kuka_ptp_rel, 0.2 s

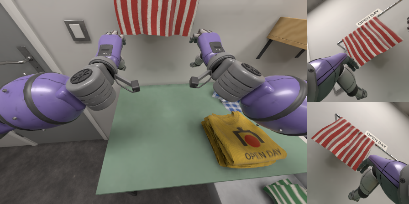R joints 87 54 -53 131 -7 -64 72, 599 -153 1107, 85 7 -52, 51 5 86, 69, tips 15 5 125, 21 89 126, 4 88 125, -12 89 121. L joints 100 46 -70 135 -12 -85 77, 575 112 1107, 85 2 -52, -52 -1 -85, 69, tips 15 -5 124, 21 -89 125, 4 -89 125, -12 -89 122. Torso joints 368. Base. Head 0 45. Camera 186 0 1250, 71 0 -71, 0 -100 0

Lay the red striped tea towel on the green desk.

R: PTP_REL {A1 -4.50, A2 -2.34, A3 0.71, A4 -3.70, A5 -12.76, A6 5.01, A7 5.20}
L: PTP_REL {A1 -2.61, A2 -0.88, A3 -1.69, A4 -3.84, A5 -11.04, A6 3.29, A7 3.39}
